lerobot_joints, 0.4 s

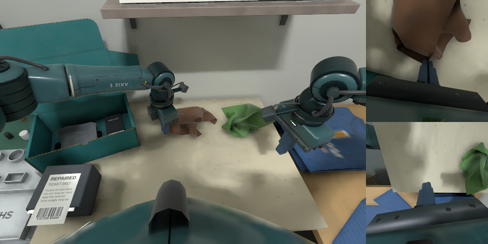R joints 105 69 -112 128 -91 81 -46, 348 -272 115, 0 -1 -100, 97 24 0, 0. L joints 85 13 -104 76 -91 75 0, 503 37 28, 0 1 -100, -90 -45 0, 2. Torso joints 433. Base. Head -3 48. Camera 108 -4 499, 67 -4 -74, -5 -100 0
{"right_j1.pos": 104.8, "right_j2.pos": 69.1, "right_j3.pos": -112.0, "right_j4.pos": 128.3, "right_j5.pos": -91.0, "right_j6.pos": 80.7, "right_j7.pos": -45.7, "right_grip.pos": 0, "left_j1.pos": 85.3, "left_j2.pos": 13.4, "left_j3.pos": -104.0, "left_j4.pos": 75.8, "left_j5.pos": -91.0, "left_j6.pos": 75.0, "left_j7.pos": -0.5, "left_grip.pos": 2, "t1.pos": 432.9, "forward.pos": 0.0, "left.pos": 0.0, "turn_left.pos": 0.0, "pan.pos": -3.1, "tilt.pos": 48.0}

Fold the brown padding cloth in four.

{"right_j1.pos": 104.8, "right_j2.pos": 69.0, "right_j3.pos": -112.0, "right_j4.pos": 128.3, "right_j5.pos": -91.1, "right_j6.pos": 80.7, "right_j7.pos": -45.7, "right_grip.pos": 0, "left_j1.pos": 87.3, "left_j2.pos": 16.8, "left_j3.pos": -104.0, "left_j4.pos": 86.1, "left_j5.pos": -91.7, "left_j6.pos": 75.9, "left_j7.pos": 7.3, "left_grip.pos": 2, "t1.pos": 432.9, "forward.pos": 0.0, "left.pos": 0.0, "turn_left.pos": 0.0, "pan.pos": -3.1, "tilt.pos": 48.0}
